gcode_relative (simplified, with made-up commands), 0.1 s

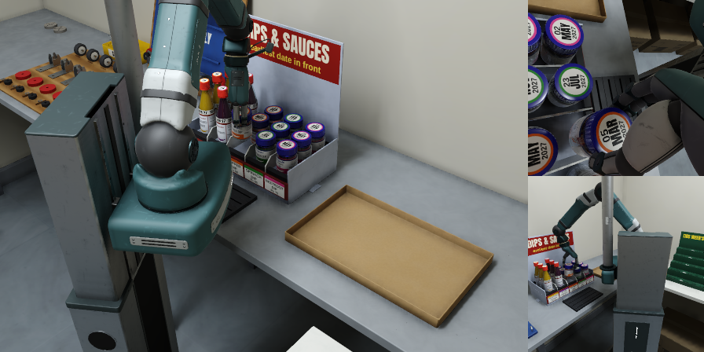R 110 461 200, -10 34 -94, 8 -93 -35, 47, tips 15 16 124, 24 79 126, 6 79 125. Base. Camera 390 -868 963, -14 80 -58, 99 15 -3

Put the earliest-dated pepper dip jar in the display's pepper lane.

G91 G1 X1.0 Y0.9 Z-4.0 A0.2 B-0.2 C-0.5 S32.7
